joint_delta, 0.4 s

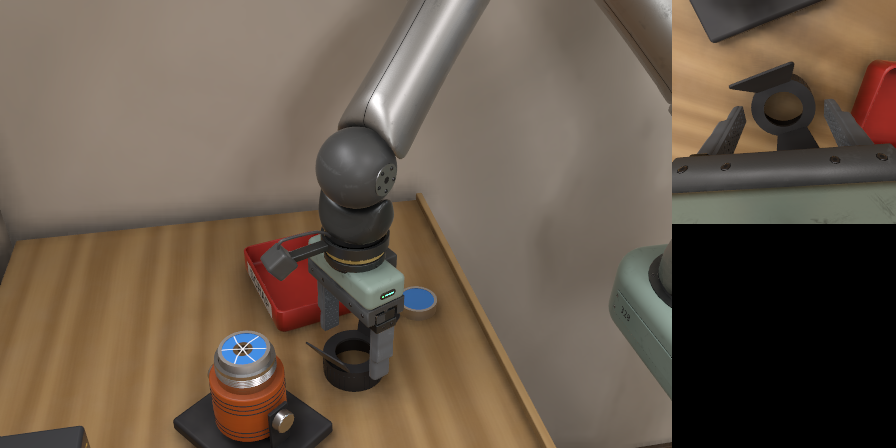R joints 43 41 56 117 -47 48 15, 493 5 43, 1 0 -100, 42 -91 0, 84. Torso joints 511. Camera 600 577 591, -13 -82 -56, -99 16 -1

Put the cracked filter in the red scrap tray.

R559387573511535419566500
